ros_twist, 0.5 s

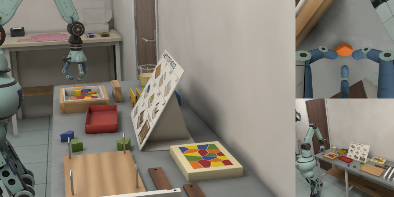R 361 46 61, -4 0 -100, -25 97 1, 35, tips 0 -26 133, 22 13 132, -22 13 133. Base. Camera 185 -2310 586, 21 94 -26, 97 -23 -3

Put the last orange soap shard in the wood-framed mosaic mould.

twist: {linear: {x: -0.001, y: 0.000, z: -0.016}, angular: {x: 0.01, y: -0.06, z: 0.06}}
gripper: {position: 0.036}
thumb: {thumb_x: 0.000, thumb_y: 0.000, thumb_z: 0.000}
index: {index_x: 0.000, index_y: 0.000, index_z: 0.000}
middle: {middle_x: 0.000, middle_y: 0.000, middle_z: 0.000}
cmd_vel: {linear: {x: 0.000, y: 0.000}, angular: {z: 0.000}}
